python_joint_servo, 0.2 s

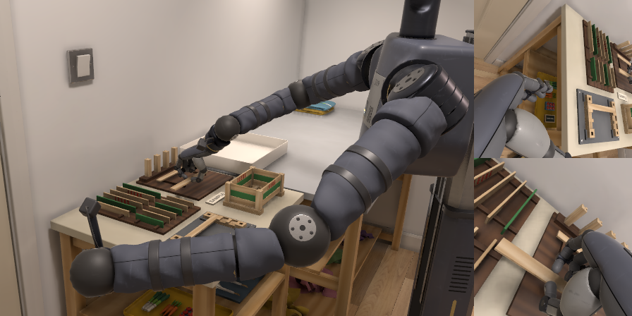R joints 53 46 -77 98 21 -72 84, 585 -258 44, 6 -4 -100, 92 -38 7, 5, tips 18 32 107, 18 60 108, 6 43 66, -10 40 59, -21 39 53. L joints 45 36 -27 42 103 -91 7, 567 279 112, -50 -83 -26, -81 33 49, 96, tips 15 12 123, 21 -106 124, 4 -106 125, -13 -107 122, -28 -104 102. Torso joints 684. Camera 314 1068 609, 9 -94 -34, -99 -11 4
right.servo_j([0.931, 0.809, -1.338, 1.716, 0.374, -1.262, 1.461])
right.gripper.move(0.005)
right.move_thumb(0.018, 0.032, 0.107)
right.move_index(0.018, 0.060, 0.108)
right.move_middle(0.006, 0.043, 0.066)
right.move_ring(-0.010, 0.040, 0.059)
right.move_little(-0.021, 0.039, 0.053)
left.servo_j([0.789, 0.622, -0.468, 0.732, 1.806, -1.583, 0.120])
left.gripper.move(0.096)
left.move_thumb(0.015, 0.012, 0.123)
left.move_index(0.021, -0.106, 0.124)
left.move_middle(0.004, -0.106, 0.125)
left.move_ring(-0.013, -0.107, 0.122)
left.move_little(-0.028, -0.104, 0.102)
torso.move(0.684)

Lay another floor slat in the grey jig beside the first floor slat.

right.servo_j([0.919, 0.714, -1.378, 1.801, 0.283, -1.419, 1.564])
right.gripper.move(0.000)
right.move_thumb(0.018, 0.035, 0.104)
right.move_index(0.019, 0.055, 0.105)
right.move_middle(0.006, 0.043, 0.064)
right.move_ring(-0.010, 0.040, 0.058)
right.move_little(-0.021, 0.040, 0.053)
left.servo_j([0.789, 0.622, -0.468, 0.731, 1.805, -1.583, 0.118])
